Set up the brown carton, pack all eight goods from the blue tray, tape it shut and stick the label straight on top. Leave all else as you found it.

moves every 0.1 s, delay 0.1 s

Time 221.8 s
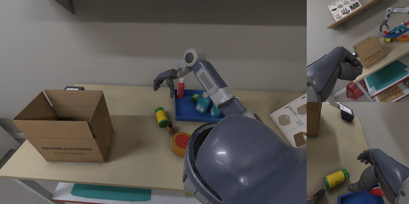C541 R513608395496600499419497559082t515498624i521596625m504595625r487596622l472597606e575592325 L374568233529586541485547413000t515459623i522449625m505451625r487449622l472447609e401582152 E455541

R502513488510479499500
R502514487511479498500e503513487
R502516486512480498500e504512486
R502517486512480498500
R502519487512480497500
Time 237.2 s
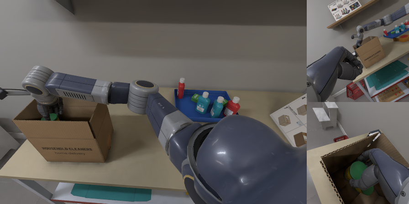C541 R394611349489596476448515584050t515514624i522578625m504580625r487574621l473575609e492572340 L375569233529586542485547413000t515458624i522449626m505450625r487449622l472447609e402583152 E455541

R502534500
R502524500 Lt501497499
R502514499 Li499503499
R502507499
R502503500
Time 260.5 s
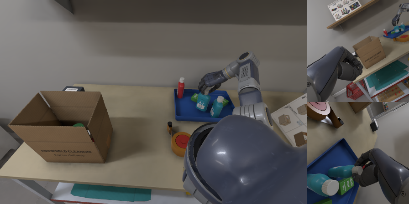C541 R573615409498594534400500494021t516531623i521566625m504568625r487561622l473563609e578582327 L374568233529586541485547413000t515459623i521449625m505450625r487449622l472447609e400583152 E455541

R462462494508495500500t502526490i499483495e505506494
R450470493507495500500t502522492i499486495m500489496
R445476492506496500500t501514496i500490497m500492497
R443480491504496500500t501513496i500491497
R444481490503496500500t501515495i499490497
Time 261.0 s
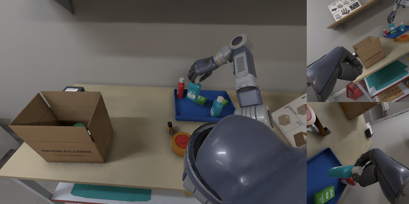C541 R552597407496590543401502487021t515530624i521565625m504568626r487561622l473562609e578584326 L374568233529586541485547413000t515459623i521449625m505450625r487449622l472447609e400583152 E455541

R444480489503496500500e490503507
R444480487503497501500t502519494i499490497e490500509
R444480485502497501500t502521493i500489497m500491497e487498512
R445479484501497500500t502522493i500488497e484495514
R447477482500497500500e484491515
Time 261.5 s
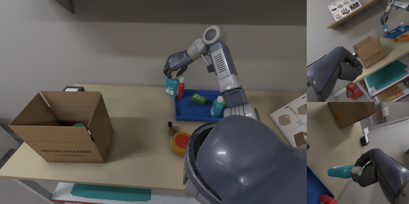C541 R521586401494588547402503481021t515530624i521565625m504567625r487561622l473562609e572586331 L374568233529586541485547413000t515459623i521449625m505450625r487449622l472447609e400583152 E455541

R449476479499496501500t502521493e483489516
R451474475499496501500t502519494e482487516
R454472473498497501500t502517495i499489497m501491497e480484516
R456470471497497501500m501492497e479481516
R458469469496496502500t501516495i499490497e479478515
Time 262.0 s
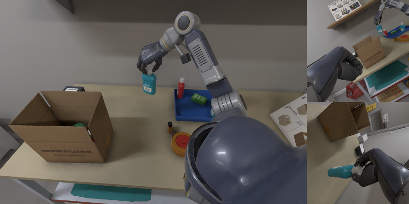C541 R495575391491588546403503475021t515530624i521565625m504567626r487561622l473562609e562579340 L374568233529586541485547413000t515459623i521449625m505450625r487449622l472447609e401583152 E455541

R459469467496496502500i499491497
R460470466495497501500t501515495m500493497
R459471467494497501500
R457473468495496501500t501516495e469476510
R453477470495496502500t501518494i500490497e465477508 Le499500501
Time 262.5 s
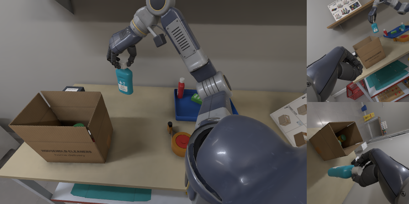C541 R469557372486592536405498469022t516529624i521565625m504567625r487561622l473562609e548566348 L374568233529586541485547413000t515459623i521449625m505450625r487449622l472447609e401583152 E455541

R450482474495497501500t501520494m501492498e460480506
R447489481496497501500t501521493i499489497m501492497e456482504
R444495487498497501500e456486500
R442504493499497500500t502519494e456492497
R442509498500497500500t502518494i500490497m500492497e454493495
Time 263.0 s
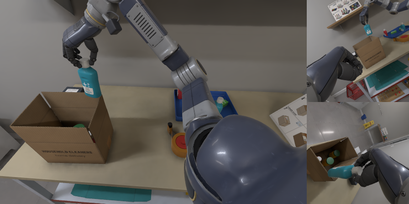C541 R440550360483595528407494463021t515530624i521565625m505567626r487561622l473562609e526555350 L374569233529586542485547413000t515459623i521449625m505450625r487449622l472447609e401583152 E455541

R444515502501498500500
R447523504502498500500t501517495
R451531506502498500500
R457537507503498499500i499491497
R469547506503498499500t501516495m500493497
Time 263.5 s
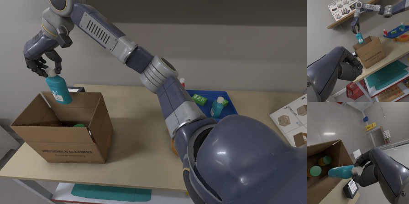C541 R412559360484595527409496459021t515529624i522565625m504567626r487561622l473562609e503555346 L375569233529586542485547413000t515459623i521449625m505450625r487449622l472447609e402583152 E455541

R480553505503498499500e490524496
R492552504e501526500
R500547502t502518494
R503545501501500501500
R503545500
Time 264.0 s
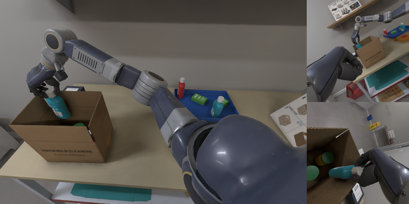C541 R399587363485594530410500457022t515529624i521565625m504567625r487561622l473562609e498567344 L375568233529586542485547413000t515459623i521449625m505450625r487449622l472447609e401583152 E455541

R502545499t501520494i499489497m501492497
R502544499e505523497
R502540500t501520493e504519497
R502534500e502517496
R502525499t502519494
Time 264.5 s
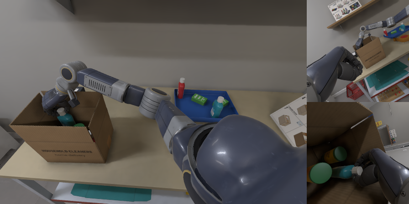C541 R399612363485594531410500456021t515530624i521565625m505567625r487561622l473562609e502581343 L375569233529586542485547413000t515459623i521449625m505450625r487449622l472447609e401583152 E455541

R502515499
R502508499
R502503500
R502502500t501518494
hold
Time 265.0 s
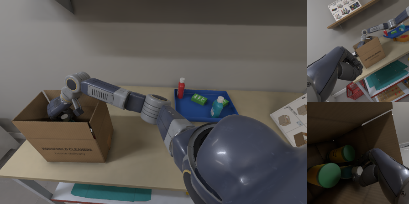C541 R399621363485594531410500456021t515530624i521565625m505567625r487561622l473562609e502586342 L375569233529586542485547413000t515459623i521449625m505450625r487449622l472447609e401583152 E455541

hold
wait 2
Rt502514496i500492498m500493498
Rt501505499i500497499m500497499
Rt500499500i500501500m500501500r500501500l500501500
Rt500498500i500502500m500502500r500502500l500502500
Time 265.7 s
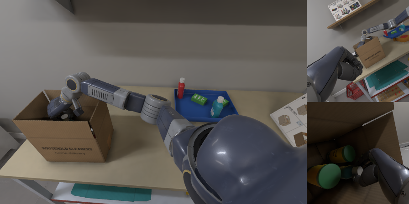C541 R399621363485594531410500456022t515529624i521565625m504567625r487561622l473562609e502586342 L375569233529586542485547413000t515459623i521449625m505450625r487449622l472447609e401583152 E455541

Rt500498500i500503500m500503500r500504500l500504500
Rt500497500i500504500m500504500r500505500l500505500
R501499500t500491500i500508500m500508500r500510500l500512500
Rm500506500r500511500l500512500
Rm500503500
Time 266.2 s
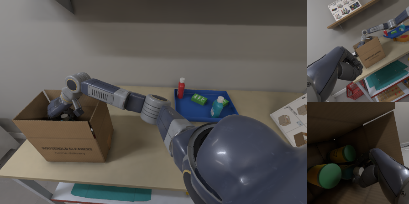C541 R399621363485594531410500456034t514524624i521571625m504574626r487568622l473570609e502586341 L375569233529586542485547413000t515459623i521449625m505450625r487449622l472447609e401583152 E455541

Rm500499500
R502498500
R502486500
R501471500
R501458499500500500500
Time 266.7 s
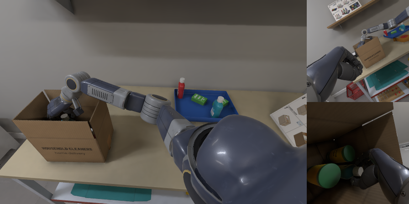C541 R399619363485594531410500456042t514518624i521575625m504576626r487576622l473578609e502585342 L375569233529586542485547413000t515459623i521449625m505450625r487449622l472447609e401583152 E455541

R503450498e495471506
R516450496500502498500
R533455493499504496500
R546464492499505497500
R554472492499505497500
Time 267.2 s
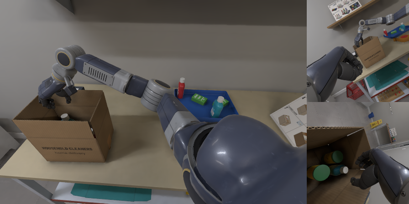C541 R406594361488594531409502459042t514518624i521575625m504576626r487576622l473578609e505572346 L375568233529586542485547413000t515459623i521449625m505450625r487449622l472447609e402583152 E455541

R558477493498504498500e542495509
R558480495498504498500t501497500i500503500m500503500r500503500l500503500
R559484497499505498500t501494500i500506500m500505500r500505500l500505500
R560486500499505499500i500505500
R560488506498506500500t500497500
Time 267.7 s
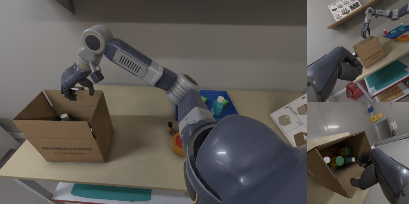C541 R436582358494595531406505467048t515516624i521578625m504578626r487579622l473581609e528571350 L375568233529586542485547413000t515459623i521449625m505450625r487449622l472447609e401583152 E455541

R560490511497507500500l500501500e545507493
R559492517498507501500e544506490
R558495522498508502500e541509487
R556499526497509502500e535511486
R554501529497509502500e532510485
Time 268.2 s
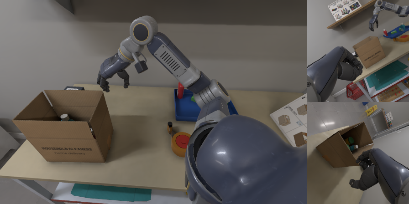C541 R467577365496596528402502479053t515513624i521581625m504580626r487581622l473583609e552576345 L374569233529586542485547413000t515459623i521449625m505450625r487449622l472447609e401583152 E455541

R553503531498509502500
R553505531498509501500
R553507529498509501500
R553508528499510500500e521505485
R554510525499509500500e522502484
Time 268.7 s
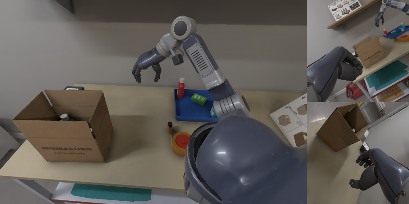C541 R496579381496597524400497496053t515513624i521581625m504580626r487581622l473583609e566581337 L374568233529586542485547413000t515459623i521449625m505450625r487449622l472447609e401583152 E455541

R555510522499509499500
R556511519499509499500
R557511516500508498500
R557512513500508497500
R557512510500508497500e516499484
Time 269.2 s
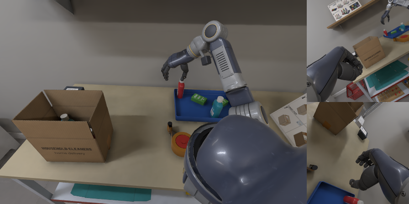C541 R527585393501597523401498513053t515513624i521581625m504580626r487581622l473583609e576583328 L374568233529586542485547413000t515459623i521449625m505450625r487449622l472447609e401583152 E455541

R558513508501508497500e516498484
R558513507501508496500e514498485
R557515506501508496500e512499487
R557516505501508495500e511499486
R556518503501509495500
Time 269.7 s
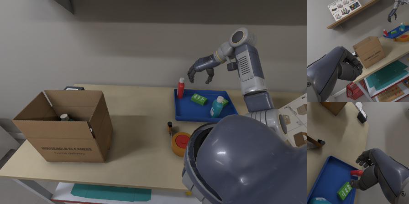C541 R555592398510597522404503527053t515513624i521581625m504580626r487581622l473583609e584583320 L374568233529586542485547413000t515459623i521449625m505450625r487449622l472447609e400583152 E455541

R555520502502510494500
R549528501503513492500
R540533500503514491500e500522486
R524523499502509494500e497518492
R508508499501504497500e498508497
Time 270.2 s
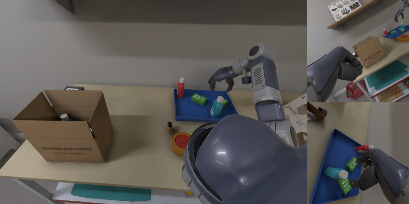C541 R587607400527594522414514548053t515513624i521581625m504580626r487581622l473583609e587588312 L374568233529586542485547413000t515459623i521449625m505450625r487449622l472447609e400583152 E455541

hold
hold
hold
R500499499
R500509499e495509500
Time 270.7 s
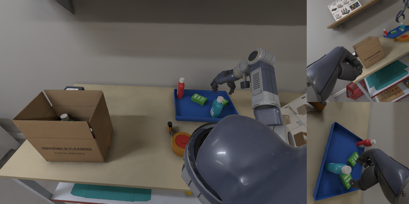C541 R589609400531593521416516551053t515513624i521581625m504580626r487581622l473583609e587590312 L374568233529586541485547413000t515459623i521449625m505450625r487449622l472447609e400583152 E455541

R500528498500501500500e486526499
R500537497500502500500t500503500i500499500m500499499r500497500l500496500e481533498
R501527497t501514499i500493500m500496499e485524498
R501513498t500507500m500493500r500494500l500495500e492511499
R501504498t500510500i500488500m500489500r500488500l500488500
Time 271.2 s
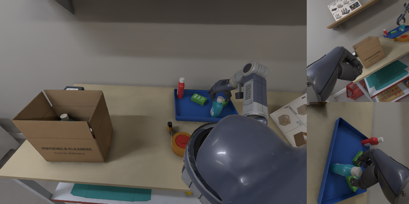C541 R589622399531593521417516553042t516520624i521577625m504578625r487578622l473580609e581601311 L374568233529586541485547413000t515459623i521449625m505450625r487449622l472447609e400583152 E455541

Rt499509500i500488500m500489500r500488500l500488500
Rt500502500i500498500m500499500r500494500l500494500
Rt501515496i499493498m500497499r500497500l500497500
R500500500t503528489i499486495m500493497
Rt504534485i499481493m500490496
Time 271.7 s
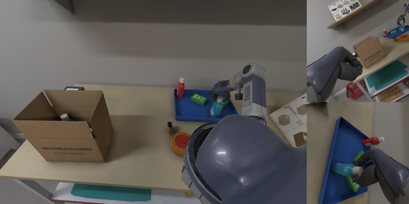C541 R589623399531593521417516553027t515527624i521568625m504570625r487567622l473568609e580602311 L374568233529586542485547413000t515459623i521449625m505450625r487449622l472447609e400583152 E455541

Rt503531486
R501496499t502525491i500482495m501489497r500498500l500498500
R501489499t500518494i500485496m501489497e497499506
R501478499t500519493m501488496e497495510
R500464499t501523491i498487495m501487495
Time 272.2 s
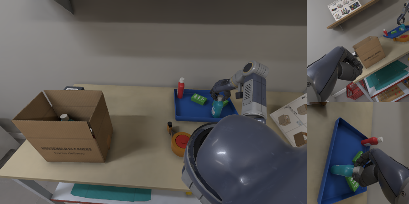C541 R589621399531593521417516553020t516532623i522565625m504570626r487564622l473566609e579602312 L374568233529586541485547413000t515459623i521449625m505450625r487449622l472447609e400583152 E455541

R491456499500499501500t502527489i498484495m501485495r500498500l500498500
R472457500500497502500r500497500l500497500
R455464501499497502500t502526490
R446472502499497502500t502524491i499485495e493491515
R443477502499497502500t501522492i499488496m500487495e492493513
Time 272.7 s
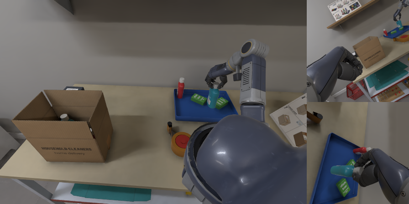C541 R575600400528594521414514550019t516532623i521563625m504569626r487561622l473563609e579594319 L374568233529586541485547413000t515459623i521449625m505450625r487449622l472447609e400583152 E455541

R443480501500498502500t501520493i499489496e488495516
R442481500500498502500t501519494i500490497m501488496e484496518
R441482500500498502500t501518494i500491497e482495519
R441482500500498502500t500517495m501489496e481493519
R442482499500498502500t500516495i499493498
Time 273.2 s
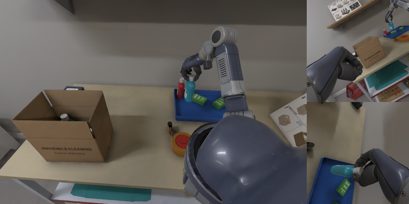C541 R542590401524595522412512546019t516531624i521563625m504569626r487561622l473562609e572591328 L374568233529586541485547413000t515459623i521449625m505450625r487449622l472447609e400583152 E455541

R442482497501498502500t500515495
R442481496501498503500i499494498
R443480494501498503500t500514496
R444478492501499503500
R445476488502499504500t500515495e474486516
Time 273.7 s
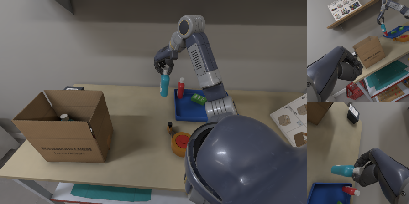C541 R513581400520595523410508543020t515531624i521563625m504569626r487561622l473562609e559586339 L374568233529586541485547413000t515459623i521449625m505450625r487449622l472447609e401583152 E455541

R447474484502498504500t500517495i500493498r500499500l500499500e476484514
R450472480502498504500
R451471476502499503500
R453471473502500502500
R454471471502501502500e472474509
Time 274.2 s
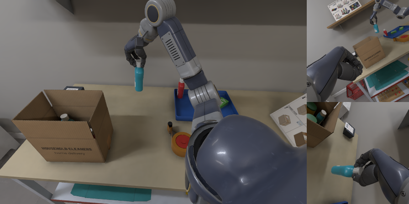C541 R481566390513596527409501541020t515531624i522562625m504568626r487560622l473562609e544576347 L374568233529586541485547413000t515459623i521449625m505450625r487449622l472447609e401583152 E455541

R454472469501501501500t500515495i499494499e478463507
R454473468500501499500e475458505 Le499500501
R454476468500502498500t500514496i499495499e469459502
R452481467500502497500t500513496e465461498
R451492467499502496500t500512496i500496498e459468494
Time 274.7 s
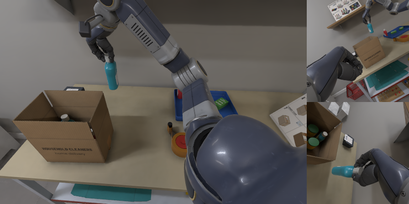C541 R455553373516595527410502544020t515531624i521562625m504568626r487560622l473562609e529558350 L375569233529586542485547413000t515459623i521449625m505450625r487449622l472447609e401584152 E455541

R452506468499503495500t499511497i500496499e455484492
R457521472499503495500i500497499m501490496e458497492
R468539479499503495500t500513496i499496499e470512495
R480552486498503496500e484526499
R490558493499502497500e493530501
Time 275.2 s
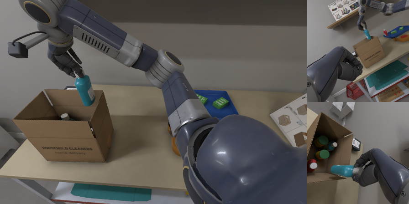C541 R433564359527593524414513549020t515530624i521562625m504568626r487560622l473562609e509550347 L375568233529586542485547413000t515459623i521449625m505450625r487449622l472447609e402583152 E455541

R497557497499501498500e501532502 Le499501501
R500551499e506529502
R501546499500500500500
R502545499t500514496m500490496
R502544499
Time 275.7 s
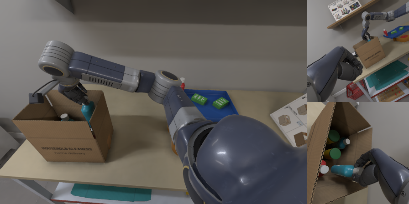C541 R431593357530593522415516550020t515530624i521562625m504568626r487560622l473562609e509567348 L375568233529586542485547413000t515459623i521449625m505450625r487449622l472447609e401583152 E455541

R502544500
R502542500
R502538500
R501530500
R501521499
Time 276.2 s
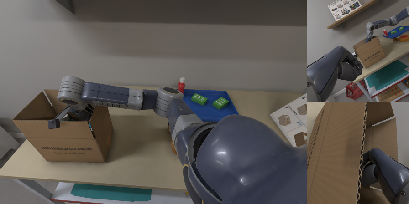C541 R431616357530593522415516550020t515530624i521562625m504568625r487560622l473562609e513581346 L375568233529586542485547413000t515459623i521449625m505450625r487449622l472447609e401583152 E455541

R501512499
R501506500
R502502500
R502502500
hold
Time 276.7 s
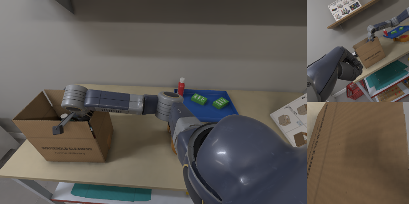C541 R431621357530593522415515550020t515530624i521562625m504568625r487560622l473562609e514585345 L375568233529586542485547413000t515459623i521449625m505450625r487449622l472447609e401583152 E455541

hold
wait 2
Rt501513496r501498499
R502502499t500506498i500498499m500495498r500499500
Rt500499500i500501500m500501500r500501500
Rt500499500i500502500m500502500r500502500l500502500
